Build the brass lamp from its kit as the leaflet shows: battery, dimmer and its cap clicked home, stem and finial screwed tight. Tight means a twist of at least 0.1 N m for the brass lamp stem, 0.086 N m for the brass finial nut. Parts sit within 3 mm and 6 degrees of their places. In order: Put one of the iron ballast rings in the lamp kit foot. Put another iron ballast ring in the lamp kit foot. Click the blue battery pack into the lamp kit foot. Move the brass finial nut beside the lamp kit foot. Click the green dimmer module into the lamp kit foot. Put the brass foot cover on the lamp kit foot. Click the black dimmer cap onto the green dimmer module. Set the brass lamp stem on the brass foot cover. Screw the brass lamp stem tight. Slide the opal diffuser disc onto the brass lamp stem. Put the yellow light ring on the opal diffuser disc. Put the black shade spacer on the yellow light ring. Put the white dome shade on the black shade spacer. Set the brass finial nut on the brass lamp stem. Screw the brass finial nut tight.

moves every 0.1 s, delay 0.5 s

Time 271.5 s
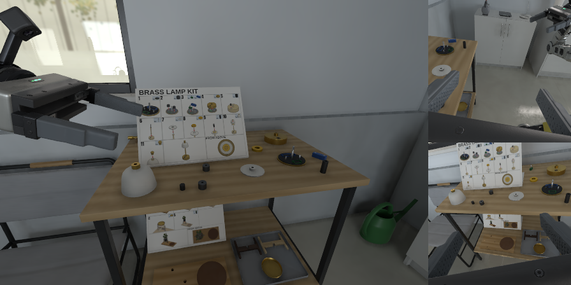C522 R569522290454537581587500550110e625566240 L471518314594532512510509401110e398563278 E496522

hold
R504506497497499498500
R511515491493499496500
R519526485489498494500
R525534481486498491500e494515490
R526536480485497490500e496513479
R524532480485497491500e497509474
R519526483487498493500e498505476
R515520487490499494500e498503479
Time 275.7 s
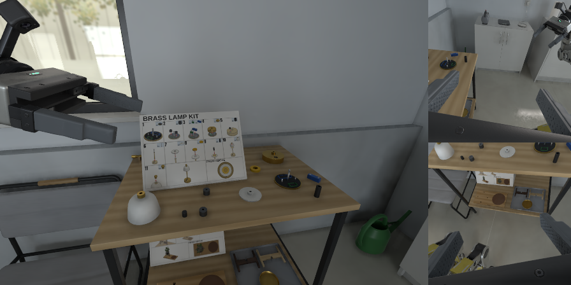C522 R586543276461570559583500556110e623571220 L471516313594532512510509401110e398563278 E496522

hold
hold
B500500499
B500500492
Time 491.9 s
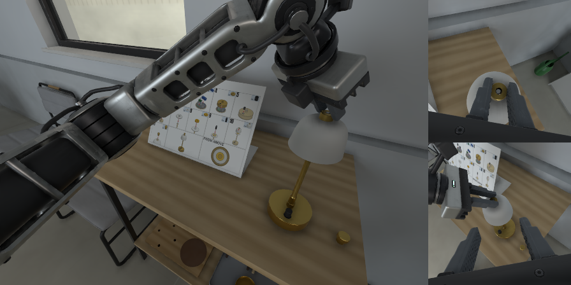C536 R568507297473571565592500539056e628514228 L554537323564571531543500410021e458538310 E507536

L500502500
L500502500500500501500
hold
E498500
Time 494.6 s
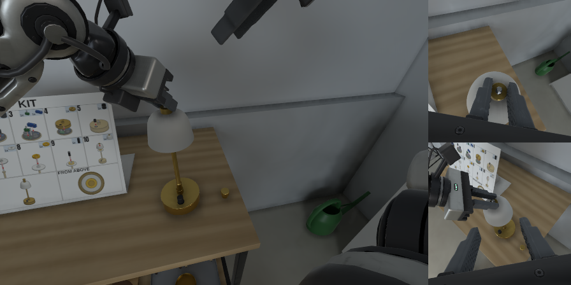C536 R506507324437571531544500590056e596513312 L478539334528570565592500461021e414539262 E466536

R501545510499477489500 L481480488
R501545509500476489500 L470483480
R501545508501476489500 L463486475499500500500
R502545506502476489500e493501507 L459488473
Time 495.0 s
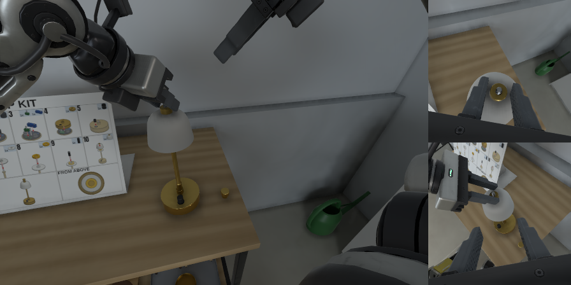C536 R505515326438576519530500596050e597517312 L478537334528570565592500461032e414538262 E466536

R503546505503477490500e492501507 L458490472
R503545503504477490500e491501508 L458493472
R503546502505476490500 L458494472
R503546502506476490500 L458496472
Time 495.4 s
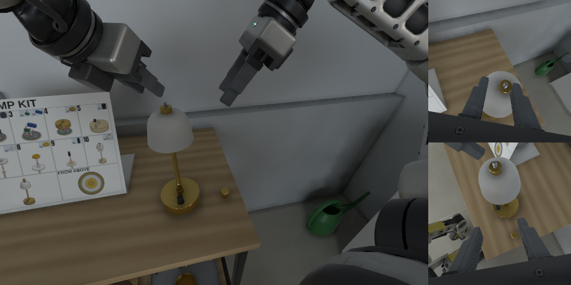C536 R506537331449586495491500600050e595522315 L469528328528570565592500461032e407534256 E466536

R503546503506477491500 L458497472
R503545503507477492500 L459498473499500501500e482508470
R503545502508476492500 L462499474e486508473
R503545502509476493500 L467500477
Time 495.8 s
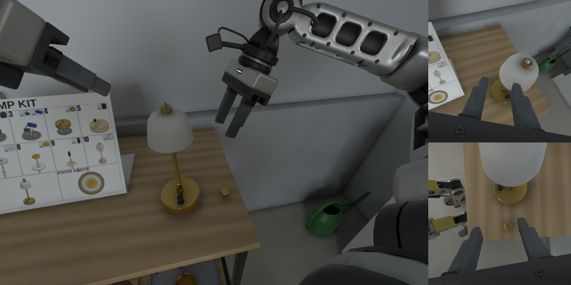C536 R507554332464592485462500592050e592522318 L453524318528571565592500461032e398535248 E466536

R502544502509477494500 L473500482
R502540502508480495500 L484499490
R501535502508482496500
R501529502507485497500e490503505 L500500500
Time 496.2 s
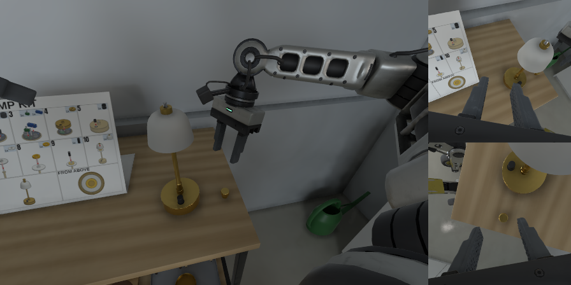C536 R508576333485598485429499570050e585525323 L433523304527571565592500461032e387539232 E466536

R501521502505489498500
R500511501503494499500
hold
hold
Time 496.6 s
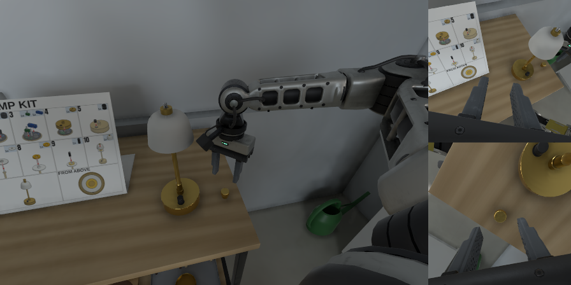C536 R509592334496600493412500547050e582527326 L424523298527571565592500461032e385541226 E466536

hold
R501509500
R501517499499501500500
R500519499
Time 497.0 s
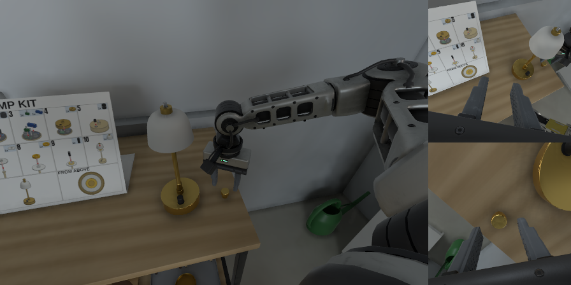C536 R509601335500600500405500531050e579528327 L424522298527571564592500461032e385540226 E466536

R500514499
R500508500
R500503500
hold
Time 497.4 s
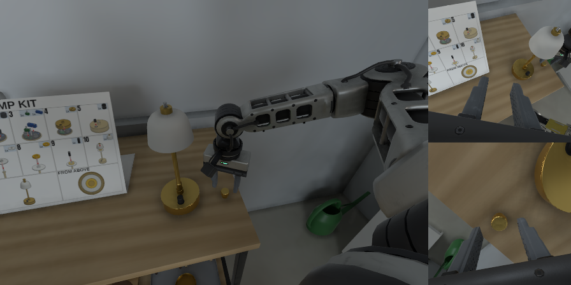C536 R509604335500600500405500531050e579529328 L424522298527571565592500461032e385540226 E466536

R500500500500500500465
hold
hold
hold
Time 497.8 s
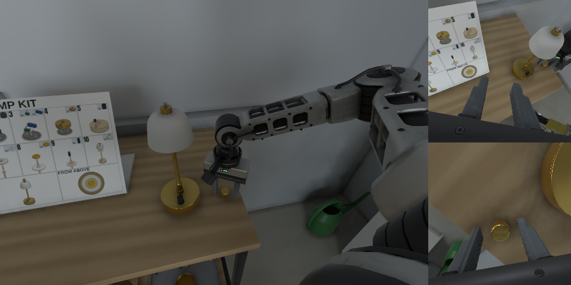C536 R509609334500600499405500532050e577531328 L424522298527571564592500461032e385540226 E466536

hold
hold
R500498500
R500488500500499500500
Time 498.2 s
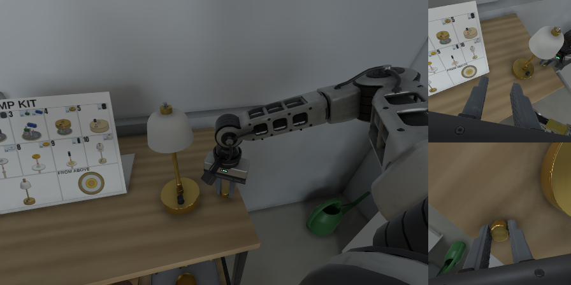C536 R509609334500600500405500532024e577531328 L424522298527571564592500461032e385540226 E466536

R499476500
R499464500500497500500
R500455500500496499500
R500449500500496500500e503483496
R499448500500496500500e503481496
R498448500500495500500
R498449500500495499500
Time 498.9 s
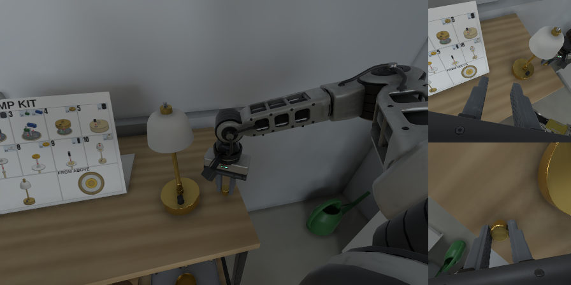C536 R509604334500600500405500531024e578530328 L424522298527571564592500461032e385540226 E466536

R498448500500496499500
R498448501500496500500
R497448501500495500500e493480498
R496449500499495500500e490478498
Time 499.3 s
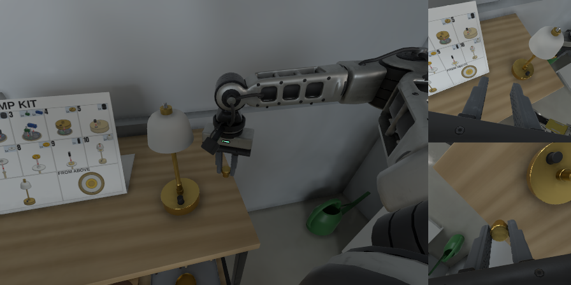C536 R509581335500600500403500524024e581521326 L424523298527571565592500461032e385541226 E466536

R495449500500496500500
R494449500500496500500
R492450500500495499500e483473496
R489452499500495499500e482465491
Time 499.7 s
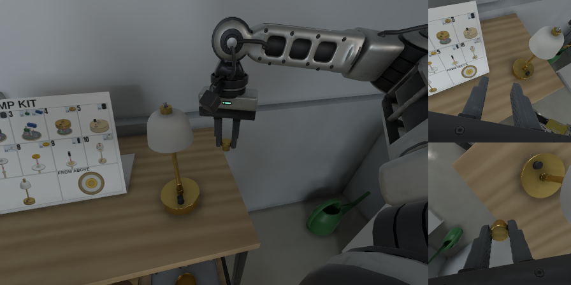C536 R508562335500600500402500519024e579516325 L424522298527571564592500461032e385540226 E466536

R484461499500496500500e481464488
R479472499500497500500e479469489
R469485499500497500500e471478494
R460494498500496500500e464486499
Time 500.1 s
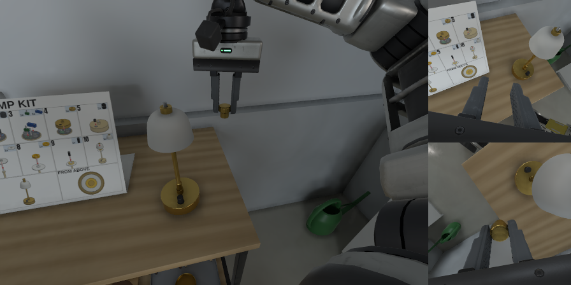C536 R506537335500600499401500511024e572504324 L424522298527571564592500461032e385540226 E466536

R458502498500496500500e464492501
R465505498501497501500
R480504499501498501500
R493501499
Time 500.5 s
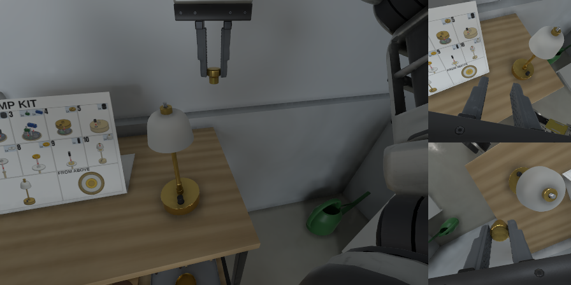C536 R500523334500600499400501506024e566493320 L424523298527571564592500461032e385540226 E466536

R499500500
hold
hold
hold
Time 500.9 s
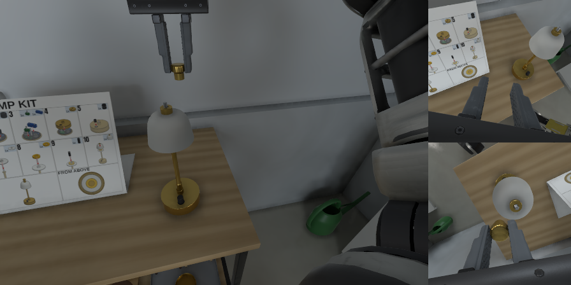C536 R483523333501600500400501500024e550489320 L424523298527571564592500461032e385540226 E466536

R495506499e495506500
R489512498500499500500e491507501
R488516498500498500500
R491514499500498500500
R496513499
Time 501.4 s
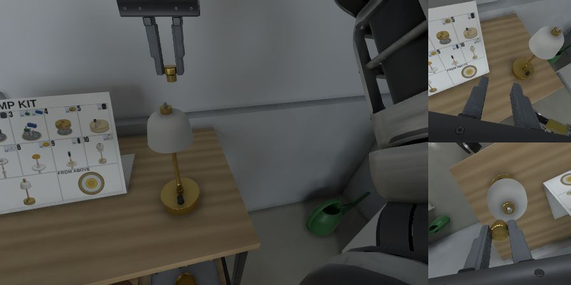C536 R482523333500600500400500500024e550489320 L424523298527571564592500461032e385540226 E466536

R498510499
R499506500
R500502500
hold
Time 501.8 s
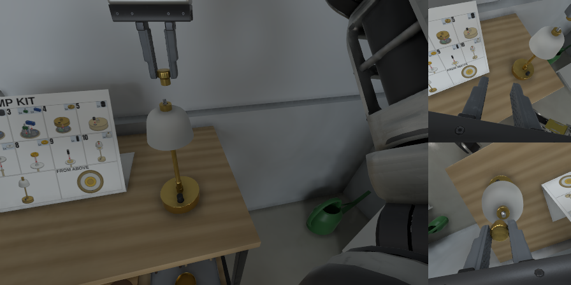C536 R478525333500600500400500498024e547489321 L424521298527571564592500461032e385539227 E466536

hold
hold
R499500500
R499501500
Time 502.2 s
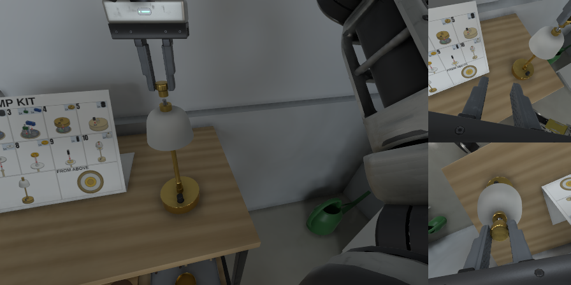C536 R477530332500600500400500497024e546491322 L424521298527571564592500461032e385539227 E466536

R499503500500499500500
R500504500
R501505500
R501505500
R500505500
R499504500
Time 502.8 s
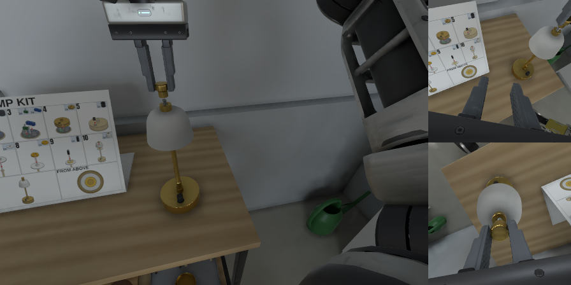C536 R477530332500600500400500497024e546491322 L424521298527571564592500461032e385539227 E466536

hold
hold
L506510503501501500480
L513521506502502499500
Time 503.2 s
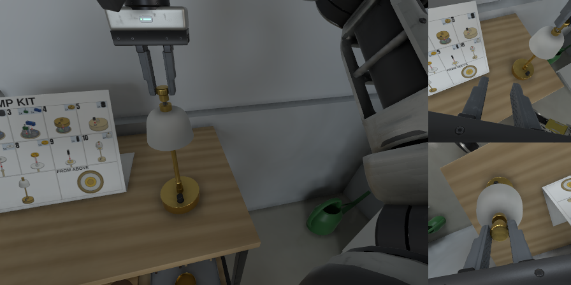C536 R477532332500600500400500497024e547492323 L424521298527571564592500461032e385539227 E466536

L521532509503502498500
L526539511503503498500
L528544512504504498500
L528545512504503498500
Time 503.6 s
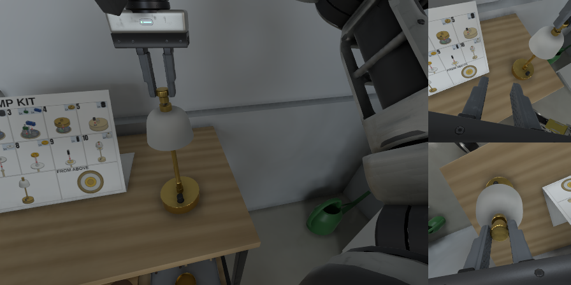C536 R477533332500600500400500497024e547492323 L425522298528571565592501460013e385540227 E466536

L528545511504503498500
L528545511504503498500
L527546511504504498500
L526546511504504498500
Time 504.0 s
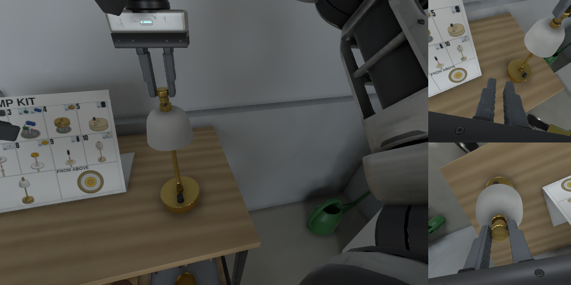C536 R477533332500600500400500497024e547492323 L434536302531568566590500457012e386549226 E466536

L525546510504503498500
L525547510504503497500
L524547510503503497500
L524546509503503498500
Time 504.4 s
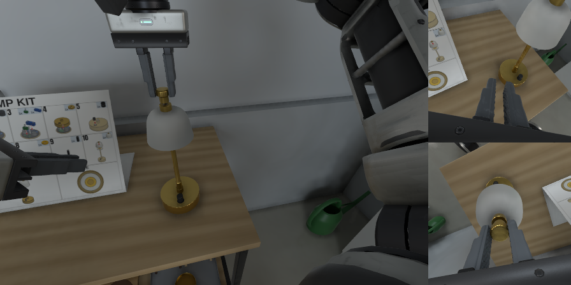C536 R477533332500600500400500497024e547492323 L447557308537562569588500452012e391566224 E466536

L522542508503503498500
L520536510503502498500
L520521519502501499500
L520509526
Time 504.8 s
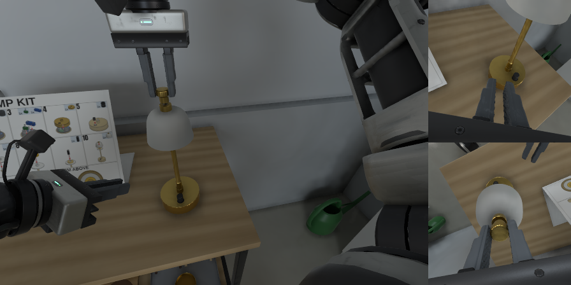C536 R477533332500600500400500497024e547492323 L458577312543557570585500448012e398579220 E466536

L515509523
L509516515
L504518506
L501516502
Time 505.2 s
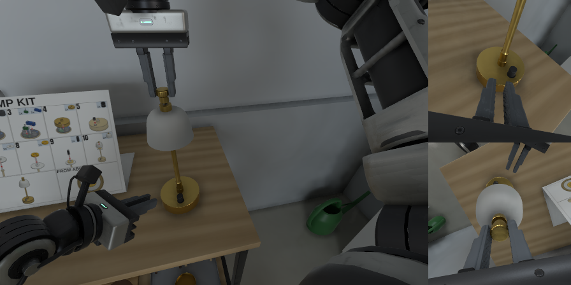C536 R477533332500600500400500497024e547492323 L466592316546553571584500445012e404586218 E466536

L499512500
L499507500
L499506500
L500506500
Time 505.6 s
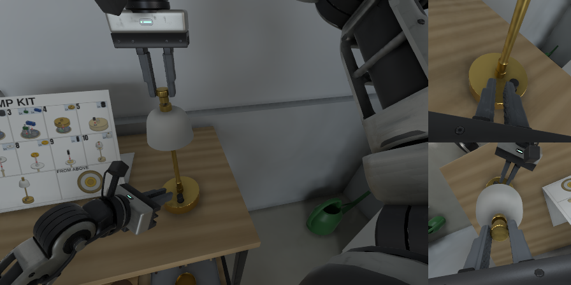C536 R477533332500600500400500497024e547492323 L472597324547553571584500445012e411589226 E466536

L500508500
L499510499
L499510499
hold
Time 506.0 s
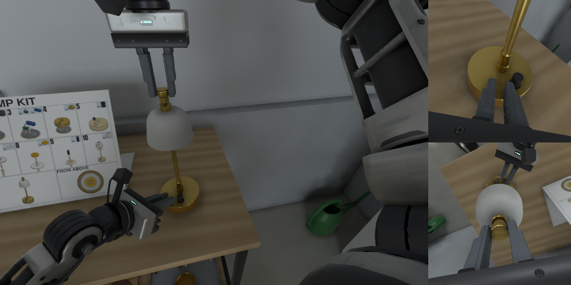C536 R477533332500600500400500497024e547492323 L472601324546553571584500445012e412590224 E466536

hold
R500502501500523500500
R500502501500546500500e502490493
R500502500500556500500
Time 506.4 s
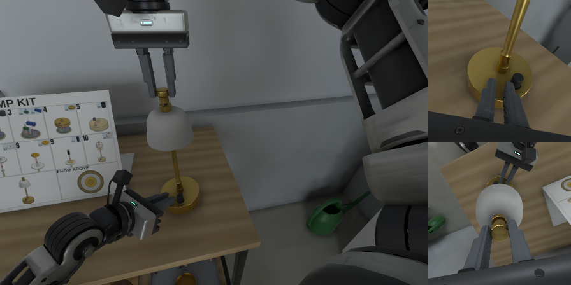C536 R477533333500600500400500497024e547492323 L472601325547551572584501445012e412590224 E466536

R500502500500557500500
R500502501500557500500e500489491
R500502501500557500500
R500502500500557500500
R500502500500557500500e499488490
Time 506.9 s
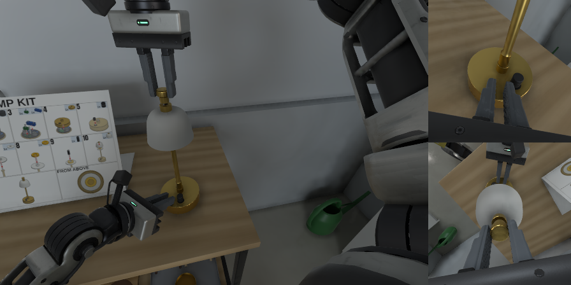C536 R477533333500600500407500538024e547489321 L472601325547551572584501445012e412590224 E466536

R500502500500557500500
R500502500500557500500
R500502500499557500500e499495495
R500502500499556500500e500500500
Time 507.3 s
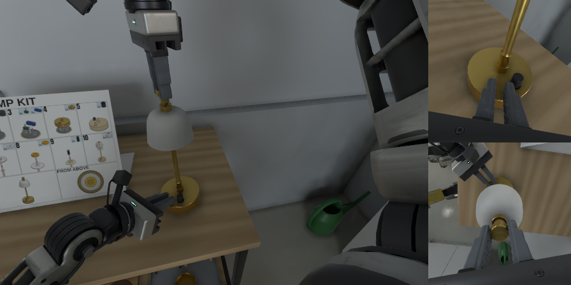C536 R477533333500600500465500594024e547485318 L472601325547551572584501445012e412590224 E466536

R500502500499556500500e500500500
R500502500499557500500e500501500
R500502500500557500500e501503502
R500502500499557500500
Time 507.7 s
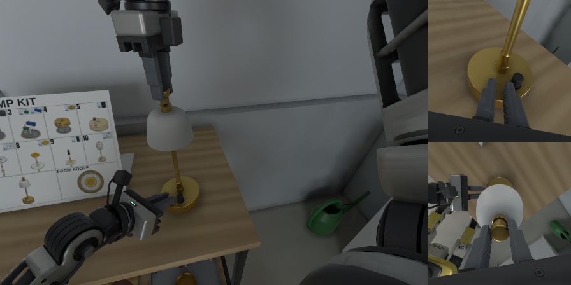C536 R477533333500600500536500593024e547481314 L472601325547551572584501445012e412590224 E466536

R500502500499557500500e501500501
R499502499499556500500e501502502
R500502500500556500500e501501501
R500502500500557500500e500501500
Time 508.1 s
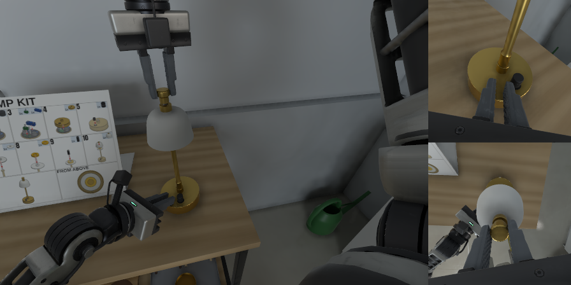C536 R477533333500600500596500527024e546481314 L472601325547551572584501445012e412590224 E466536

R499503500499557500500
R499503500499553500500
R499502500500533500500
R499502500500513500500
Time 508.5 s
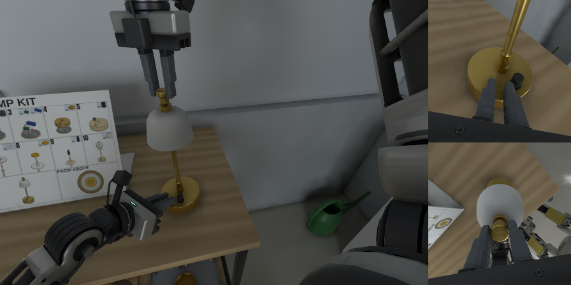C536 R477533333500600500590500457024e546481314 L472601325547551572584501445012e412590224 E466536

hold
hold
R499500501
hold
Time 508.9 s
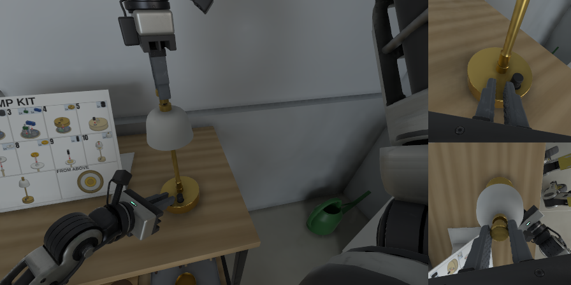C536 R477533333500600500531500405024e546480313 L472601325547551572584501445012e412590224 E466536

R500500501500500500500
hold
R499501501500500500510
R499501500500500500508
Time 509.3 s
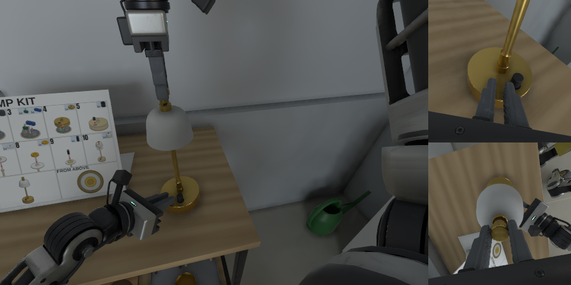C536 R477533333500600500519500402024e546479312 L472601325547551572584501445012e412590224 E466536

hold
R500500501
R500500501500498500500
R500501501500482500500
R500502500500461500500
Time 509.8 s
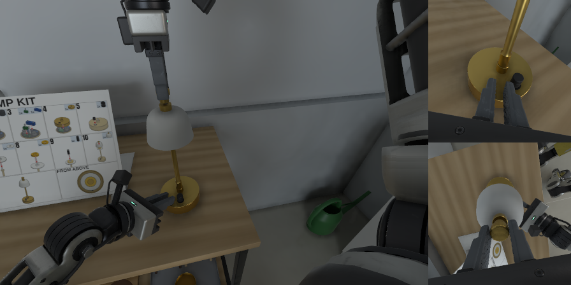C536 R477533333500600500519500402032e546479312 L472601325547551572584501445012e412590224 E466536

R500503501500449500500
R500502501500446500500
R500501501500446500500
R499500500500446500500
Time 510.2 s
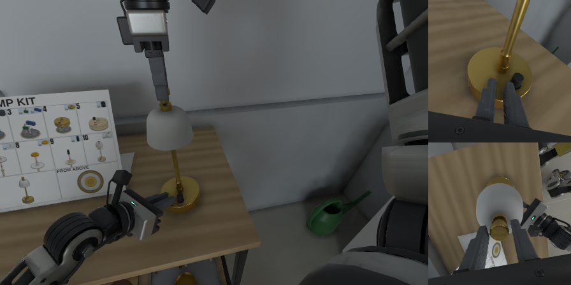C536 R477533333500600500523500403032e546479312 L472601325547551572584501445012e412590224 E466536

R499501501500446500500e499509507
R500501501500446499500
R500501501500446500500
R500500501500446500500
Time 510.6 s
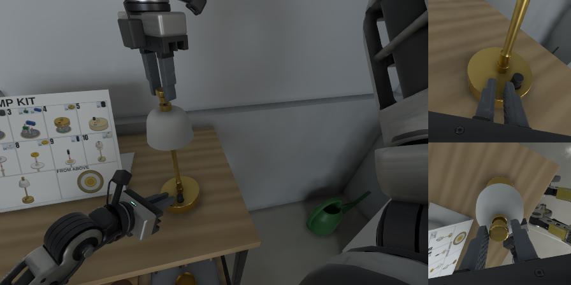C536 R477533332500600500587500451032e547485318 L472601325547551572584501445012e412590224 E466536

R500500501500446500500
R499501501500446500500e499508506
R499501501500445500500
R500501500500445500500
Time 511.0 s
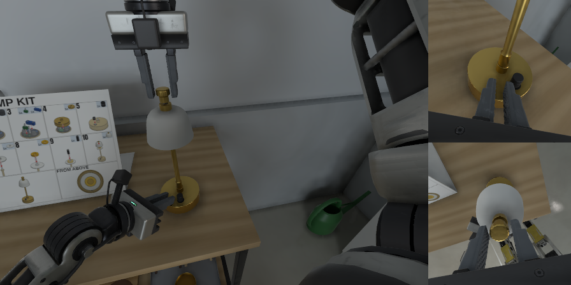C536 R477533332500600500596500528032e547489321 L472600325547551572584501445012e412590224 E466536

R500501501500446500500
R500501501500446500500e498507504
R500500501500446500500
R500500500500446500500
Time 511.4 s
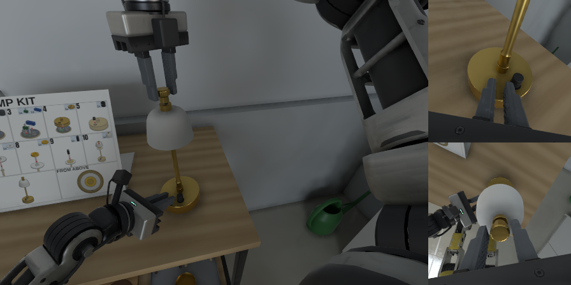C536 R477533333500600500547500588032e547493324 L472601325547551572584501445012e412590224 E466536

R499501501500446500500
R500501501500446499500e498504502
R500501501500446500500e500498499
R499500501500446500500
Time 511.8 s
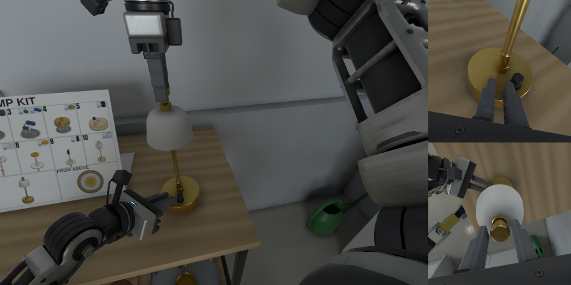C536 R477533332500600500479500598032e547496326 L472600325547551572584501445012e412590224 E466536

R499500501500446500500e500499500
R499501501500446500500e500498499
R500500500500446500500
R500501501500446500500e500499500
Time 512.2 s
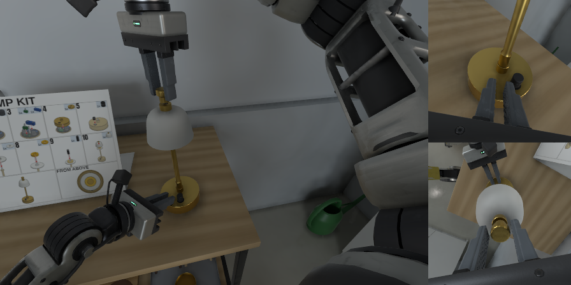C536 R477533332500600500416500554032e546499327 L472600325547551572584501445012e412590224 E466536

R500501502500446500500
R500500500500447500500e499502501
R500501500500463500500
R500500501500484500500
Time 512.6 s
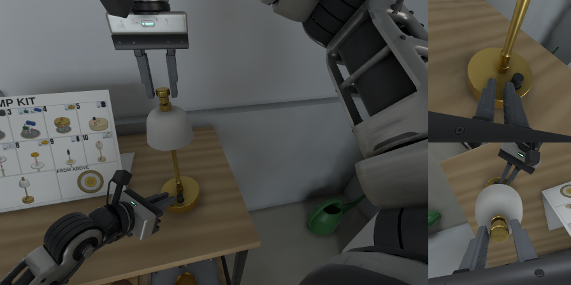C536 R477533332500600500402500478032e546499327 L472600325547551572584501445012e412590224 E466536

hold
hold
hold
hold
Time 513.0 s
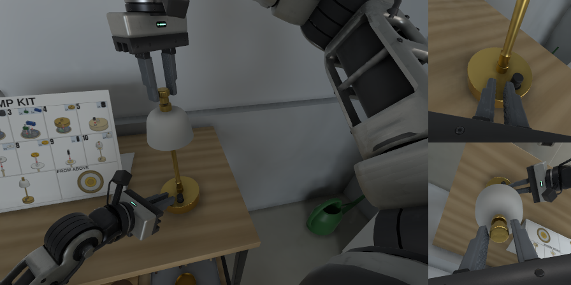C536 R477533332500600500444500417032e546500328 L472601325547551572584501445012e412590224 E466536

R499501501
R499502501
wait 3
R500500501500500500483
hold
